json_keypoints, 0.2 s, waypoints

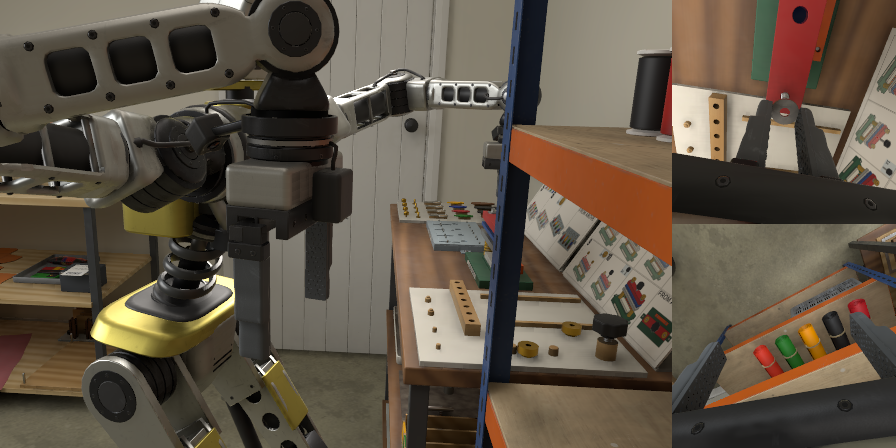R 291 -391 221, 0 0 -100, 0 100 0, 110. L 420 371 164, 0 0 -100, 98 20 0, 22. Base. Camera 464 -788 399, -31 92 -24, 94 33 2
{"right": {"points": [291.1, -391.4, 340.7, 291.2, -456.4, 220.6, 291.3, -326.4, 220.7]}, "left": {"points": [420.3, 371.1, 283.7, 440.7, 374.8, 163.7, 399.7, 366.6, 163.7]}, "base": [0.0, 0.0, 0.000]}

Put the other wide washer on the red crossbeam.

{"right": {"points": [291.6, -390.5, 340.9, 291.6, -455.5, 220.9, 291.6, -325.5, 221.0]}, "left": {"points": [421.8, 367.7, 276.2, 440.3, 374.7, 156.3, 403.1, 366.9, 156.2]}, "base": [0.2, 0.1, 0.001]}
